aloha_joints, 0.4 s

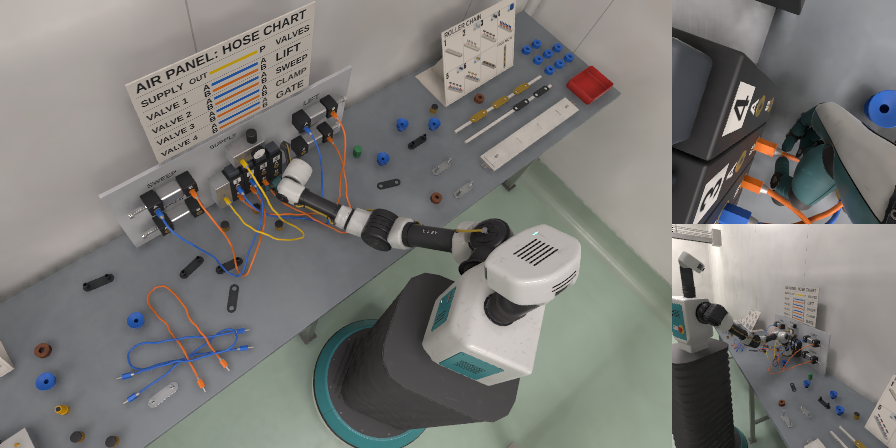R joints 44 6 44 1 -69 132, 664 -308 908, 67 36 -64, -35 -61 -71, 1, tips 18 35 107, 18 58 107, 7 44 67, -10 41 61, -21 40 55. Torso joints 462. Base. Camera 302 382 2301, 7 -43 -90, -92 -38 11
[0.771, 0.102, 0.776, 0.011, -1.210, 2.308, 0.01, 0.018, 0.035, 0.107, 0.018, 0.058, 0.107, 0.007, 0.044, 0.067, -0.010, 0.041, 0.061, -0.021, 0.040, 0.055, 0.462, 0.000, 0.000, 0.000]

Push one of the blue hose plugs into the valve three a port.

[0.771, 0.102, 0.775, 0.011, -1.209, 2.308, 0.12, 0.017, 0.028, 0.107, 0.018, 0.066, 0.107, 0.007, 0.044, 0.074, -0.010, 0.041, 0.066, -0.021, 0.040, 0.058, 0.462, 0.000, 0.000, 0.000]
